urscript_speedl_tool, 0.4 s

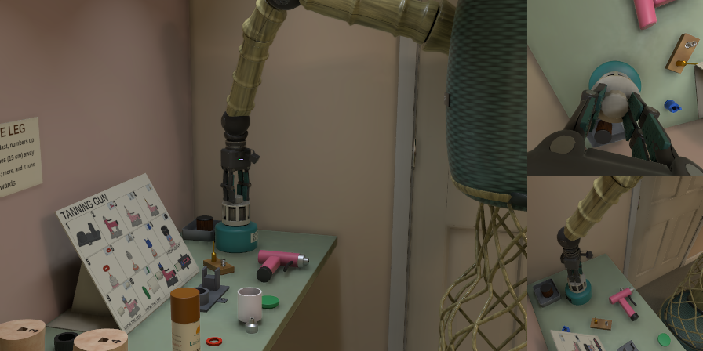R -86 489 2038, 0 100 0, -79 0 -61, 39. Camera 658, 0 21 98, 100 0 0

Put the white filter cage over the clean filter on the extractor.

speedl(in_tool([0.001, -0.001, -0.020, 0.00, 0.00, -0.52]), a=5)
rq_move(137)
